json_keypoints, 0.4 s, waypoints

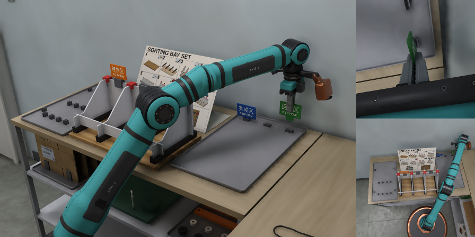R 795 -568 109, 0 0 -100, 98 -19 0, 3. Base. Camera -730 -896 827, 79 42 -44, 45 -89 -5
{"arm": {"points": [795.1, -568.2, 229.3, 783.7, -566.0, 109.3, 806.4, -570.3, 109.3]}, "base": [0.0, 0.0, 0.000]}

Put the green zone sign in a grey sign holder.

{"arm": {"points": [748.2, -427.8, 282.3, 738.5, -426.2, 162.3, 758.2, -429.9, 162.3]}, "base": [0.0, -0.1, 0.000]}
